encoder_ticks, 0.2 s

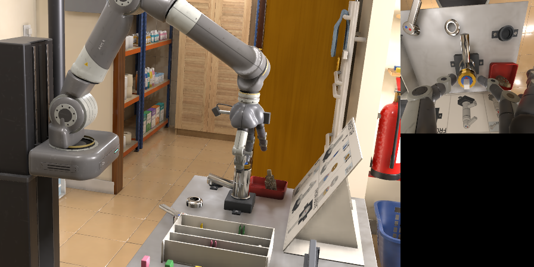R joints 1 20 -5 100 -17 70 -105, 589 -43 140, 0 0 -100, 20 98 0, 46, tips 0 -36 176, 30 124 157, 0 34 178, -30 125 157. Torso joints 723. Camera 648 -1448 604, -13 95 -27, 99 15 6
2054,2277,1989,3185,1853,2850,857,46,0,-36,176,30,124,157,0,34,178,-30,125,157,723

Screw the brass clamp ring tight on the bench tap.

2096,2277,2041,3184,1832,2851,595,46,0,-36,176,30,124,157,0,34,178,-30,125,157,723
